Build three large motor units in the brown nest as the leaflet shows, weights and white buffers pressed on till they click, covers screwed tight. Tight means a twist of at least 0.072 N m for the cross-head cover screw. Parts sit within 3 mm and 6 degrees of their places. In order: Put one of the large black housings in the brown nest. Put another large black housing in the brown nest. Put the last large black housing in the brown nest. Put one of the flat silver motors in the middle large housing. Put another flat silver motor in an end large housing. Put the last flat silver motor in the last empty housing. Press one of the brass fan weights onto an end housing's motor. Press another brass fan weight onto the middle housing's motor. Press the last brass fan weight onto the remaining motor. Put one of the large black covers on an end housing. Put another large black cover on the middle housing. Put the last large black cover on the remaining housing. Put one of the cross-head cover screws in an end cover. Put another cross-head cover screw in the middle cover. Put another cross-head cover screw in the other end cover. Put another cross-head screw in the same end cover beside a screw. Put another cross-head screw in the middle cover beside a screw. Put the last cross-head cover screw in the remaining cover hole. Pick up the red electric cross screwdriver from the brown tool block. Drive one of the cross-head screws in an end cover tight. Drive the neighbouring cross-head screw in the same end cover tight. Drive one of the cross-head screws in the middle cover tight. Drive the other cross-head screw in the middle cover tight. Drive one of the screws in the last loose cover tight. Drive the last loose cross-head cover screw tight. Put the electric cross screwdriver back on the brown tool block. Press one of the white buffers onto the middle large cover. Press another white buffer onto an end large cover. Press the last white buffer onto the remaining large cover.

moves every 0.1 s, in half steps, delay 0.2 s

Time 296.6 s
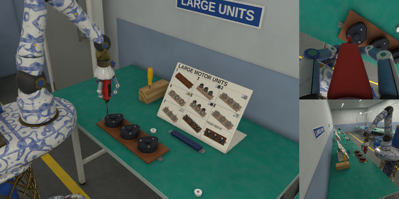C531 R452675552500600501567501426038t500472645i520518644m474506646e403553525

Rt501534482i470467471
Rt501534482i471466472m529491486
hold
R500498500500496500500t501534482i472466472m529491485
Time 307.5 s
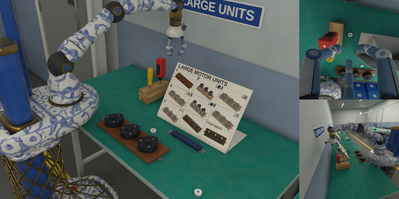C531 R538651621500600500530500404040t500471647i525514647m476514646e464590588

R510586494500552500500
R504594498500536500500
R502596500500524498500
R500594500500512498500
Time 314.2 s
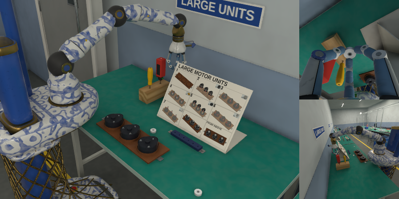C531 R541666617501600500476500403024t500481646i518510646m482510647e465594590

R460418450498468502500
R444444425498464502500
R432474409500464502500
R427502400500464502500i498499499
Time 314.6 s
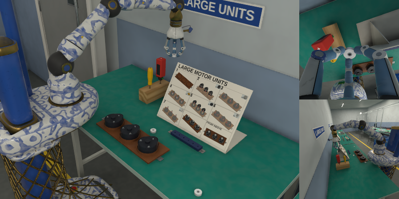C531 R535647609501600500497500400024t500481646i518511646m482510646e459581584

R431526397498462502500
R435540397498462500500
R439550399498462500500
R441556401498462502500
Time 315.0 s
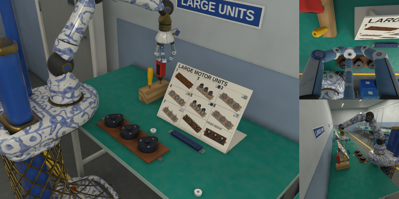C531 R522647591501600501520501402024t500481646i518511646m482510646e444564573

R445562403498464502500m504499499
R446566405498464502500
R446568405498464500500
R448568407500466500500
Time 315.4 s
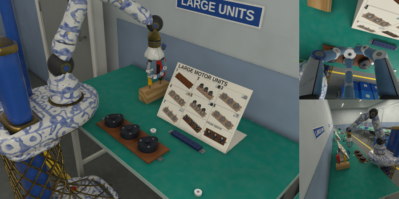C531 R509659570501600500547500412024t500481646i518511646m482510646e437557562

R450568410500466500500
R452570410498464500500
R452574412498466500500
R456578418500468502500
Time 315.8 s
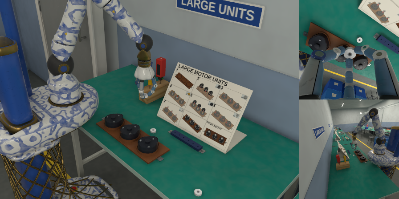C531 R496676547501600501571500429024t500481646i518511646m482511646e438556555

R465578434500474500500
R474574453498482500500
R485562473498490500500
R494548490
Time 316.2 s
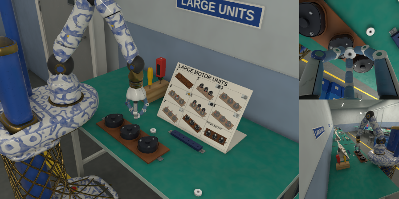C531 R488693531500600501584500446024t500481646i518511646m482511646e447559548

R498526498
hold
hold
hold
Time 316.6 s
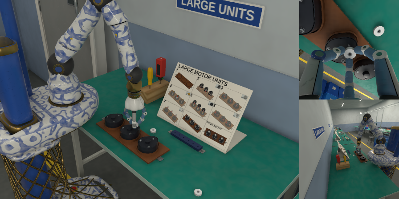C531 R486702529500600500586500449024t500481646i518511646m482511646e456565544

R500500500500498500500
hold
R500498494
R503498482
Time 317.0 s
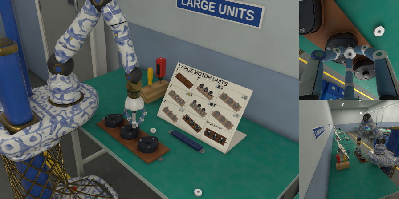C531 R486701529500600500586500449024t500481646i518511646m482511646e456565544

R503498480
hold
hold
hold
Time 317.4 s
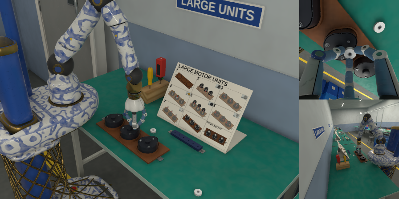C531 R487701526500600500586500449024t500481646i518511646m482511646e456565542

R497502512
R497506522
R497506528
R497506524
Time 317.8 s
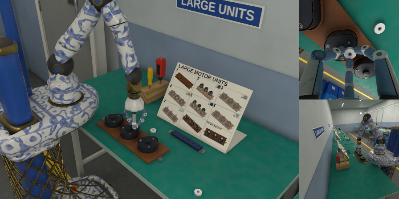C531 R486701527500600500586500449024t500481646i518511646m482511646e456565543

R497504514
R500500506
hold
hold
